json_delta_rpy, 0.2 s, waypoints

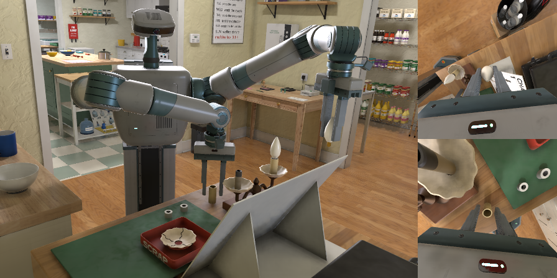R 437 171 940, 0 0 -100, -24 -97 0, 44. L 616 460 1184, 0 0 -100, 98 22 0, 34. Base. Camera 1479 -106 1473, -92 23 -31, 23 97 4

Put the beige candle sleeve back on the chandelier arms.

{"right": {"position": {"x": -0.3, "y": 0.0, "z": 0.7}, "rotation": {"roll": -0.1, "pitch": -0.1, "yaw": 0.0}, "grip": 0.18}, "left": {"position": {"x": 0.2, "y": -0.2, "z": 0.0}, "rotation": {"roll": -0.3, "pitch": 0.2, "yaw": -0.4}, "grip": 0.25}, "base": {"forward": 0.6, "left": -0.5, "turn_left": 0.0}}
